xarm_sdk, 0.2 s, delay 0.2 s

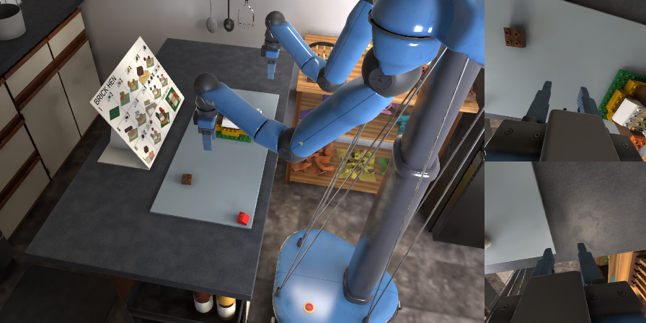R 383 -481 999, 0 0 -100, 0 -100 0, 41. L 526 -6 1009, -1 0 -100, 5 -100 0, 46. Base. Camera 251 957 1910, 12 -70 -71, -98 -19 2
right.set_servo_cartesian([382.9, -481.0, 999.4, 179.7, 0.1, 0.1])
right.set_gripper_position(374)
left.set_servo_cartesian([526.2, -6.0, 1008.7, 179.8, 0.5, 2.6])
left.set_gripper_position(413)
base.move(0.0, 0.0, 0.0)

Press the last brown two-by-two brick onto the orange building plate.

right.set_servo_cartesian([383.1, -480.5, 999.4, 179.7, 0.1, 0.1])
left.set_servo_cartesian([567.1, 78.3, 982.1, 180.1, 0.0, 4.6])
base.move(0.0, -0.1, 0.0)
